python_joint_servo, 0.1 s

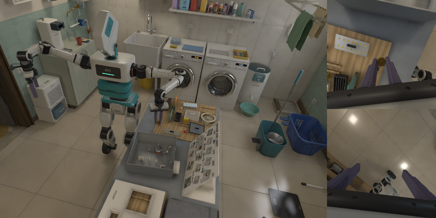R joints 141 59 -127 86 -67 101 -104, 450 -410 269, 0 0 -100, -82 -58 0, 128. L joints 78 97 -78 120 -89 89 47, 318 452 82, 0 0 -100, 40 -92 0, 24. Torso joints 362. Base. Camera 1453 669 1105, -78 -13 -61, -21 98 7
right.servo_j([2.464, 1.023, -2.216, 1.501, -1.163, 1.755, -1.819])
right.gripper.move(0.128)
left.servo_j([1.364, 1.691, -1.367, 2.089, -1.551, 1.553, 0.815])
left.gripper.move(0.024)
torso.move(0.362)
base.move(0.000, 0.000, 0.000)

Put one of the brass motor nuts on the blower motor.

left.servo_j([1.386, 1.655, -1.310, 2.047, -1.525, 1.633, 1.003])
left.gripper.move(0.001)
